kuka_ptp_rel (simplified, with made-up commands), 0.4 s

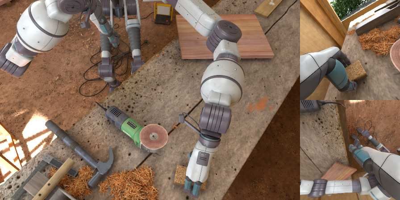R joints 108 29 -39 121 -60 94 11, 512 74 293, -18 96 -22, -38 -28 -88, 35, tips 72 128 92, 38 177 119, 6 189 126. L joints 117 35 -70 63 72 -60 7, 1029 249 25, 1 -1 -100, -95 33 -1, 59, tips 22 -15 153, 30 -95 155, 6 -95 155. Torso joints 242. Camera 1290 72 865, -58 6 -81, 9 100 1

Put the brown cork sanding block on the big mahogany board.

R: GRIP(34.7)
L: GRIP(41.0)
L: SET_thumb({thumb_x 2.8, thumb_y -35.0, thumb_z -6.7})
L: SET_index({index_x -0.4, index_y 23.0, index_z -5.1})
L: SET_middle({middle_x -0.1, middle_y 12.4, middle_z -3.1})
